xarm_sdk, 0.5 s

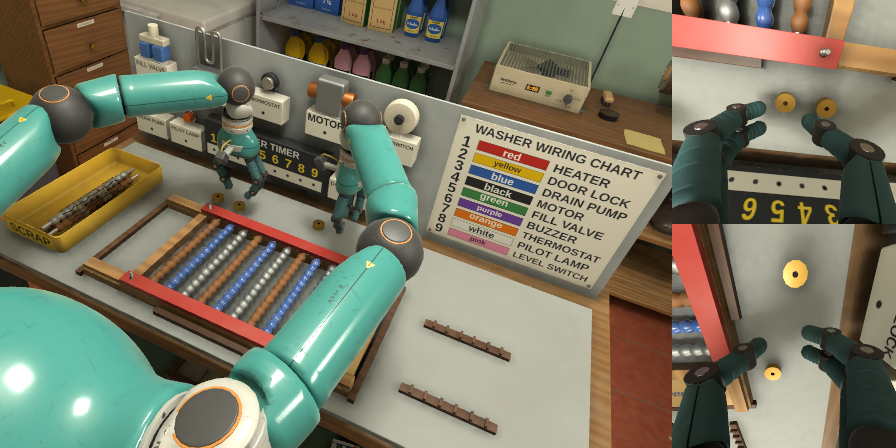R 656 -142 75, 0 0 -100, 100 0 0, 35, tips 0 -26 145, 12 26 146, -12 26 146. L 639 105 76, 1 -1 -100, -8 100 -1, 36, tips 0 27 145, 12 -26 146, -12 -26 146. Base. Camera -93 -379 710, 73 25 -64, 41 -91 11
right.set_servo_cartesian([656.1, -142.1, 74.9, -179.8, -0.1, 89.7])
right.set_gripper_position(236)
right.move_thumb(0.0, -26.4, 145.0)
right.move_index(11.5, 25.7, 146.2)
right.move_middle(-11.5, 25.8, 146.3)
left.set_servo_cartesian([638.9, 105.5, 75.9, -179.6, 0.4, -175.5])
left.set_gripper_position(240)
left.move_thumb(0.0, 26.8, 144.8)
left.move_index(11.5, -26.0, 146.2)
left.move_middle(-11.5, -26.0, 146.3)
base.move(0.0, 0.0, 0.0)

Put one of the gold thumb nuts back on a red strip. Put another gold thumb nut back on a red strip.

right.set_servo_cartesian([669.0, -85.2, 79.0, -179.8, -0.1, 89.7])
right.set_gripper_position(237)
right.move_thumb(0.0, -26.5, 145.0)
right.move_index(11.5, 25.3, 146.2)
right.move_middle(-11.5, 25.4, 146.2)
left.set_servo_cartesian([638.8, 105.4, 76.0, -179.6, 0.4, -175.5])
left.set_gripper_position(241)
left.move_thumb(0.0, 26.1, 145.0)
left.move_index(11.5, -26.1, 146.2)
left.move_middle(-11.5, -26.1, 146.2)
base.move(0.0, -0.1, 0.0)
